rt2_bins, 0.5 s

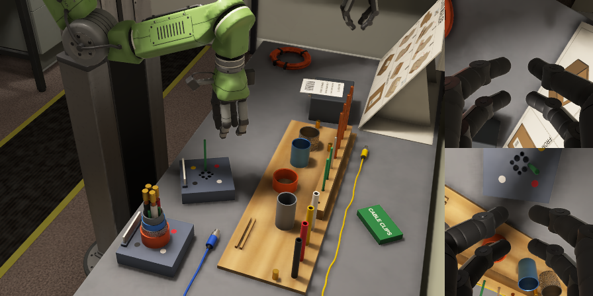R 333 -110 963, 0 0 -100, -75 66 1, 18, tips 18 -17 147, 18 17 147, -18 16 147, -18 -16 147. L 354 575 957, 0 -1 -100, 82 58 0, 15, tips 18 16 147, 18 -15 147, -18 -15 147, -18 15 147. Base. Camera 841 -904 1626, -44 66 -61, 83 55 0

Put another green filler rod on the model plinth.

0 184 141 132 128 127 58 219 128 128 128 128 128 128 128 128 128 128 128 128 128 128 128 128 128 128 224 128 128 128 128 128 128 128 128 128 128 128 128 128 128 128
